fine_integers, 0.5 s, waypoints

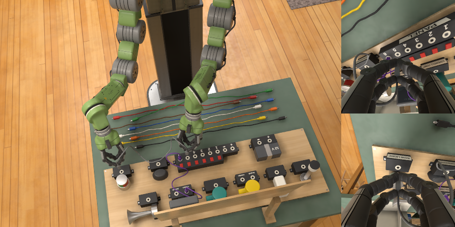R 598 -374 126, 41 7 -91, -17 98 0, 0, tips 18 -3 145, 18 6 145, -18 7 146, -18 -8 146. L 601 -78 125, 36 -21 -91, 50 87 0, 0, tips 18 3 146, 18 -6 148, -18 -9 147, -18 6 147. Base. Camera 1219 -164 1496, -49 3 -87, 19 98 -8
59785,-37408,12581,-2363,27015,499,0,1843,-328,14517,1842,556,14547,-1842,729,14631,-1842,-792,14635,60080,-7772,12523,7053,26355,-1551,0,1842,271,14623,1842,-587,14769,-1842,-917,14698,-1842,562,14693,0,0,0

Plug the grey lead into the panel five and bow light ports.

59589,-37370,12181,-2348,27013,478,32,1842,2729,12273,1842,-3838,10868,-1842,-3831,10840,-1842,3763,10844,59883,-7734,12123,7063,26374,-1570,0,1842,-3114,12036,1842,4311,10492,-1842,3869,10718,-1842,-4120,10663,-21,-1,-2
